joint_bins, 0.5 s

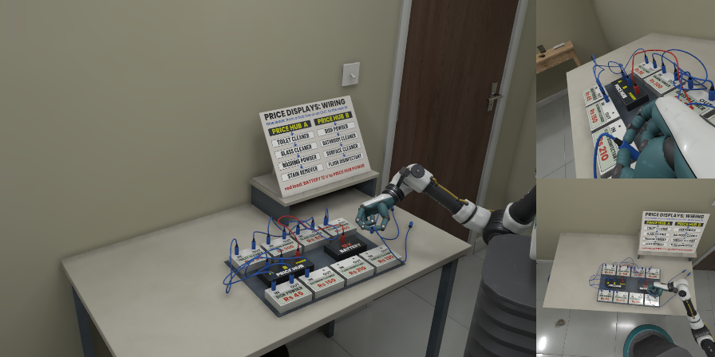R joints 18 20 104 74 -82 16, 482 -122 110, -27 77 -58, 94 34 1, 0, tips 19 36 106, 19 57 108, 7 45 63, -10 43 55, -22 42 50. Torso joints 350. Base. Camera 159 1202 899, 41 -81 -42, -89 -46 2

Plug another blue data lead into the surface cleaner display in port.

128 121 118 122 130 117 1 126 120 133 126 136 133 128 128 127 128 128 128 128 128 128 128 128 128 128
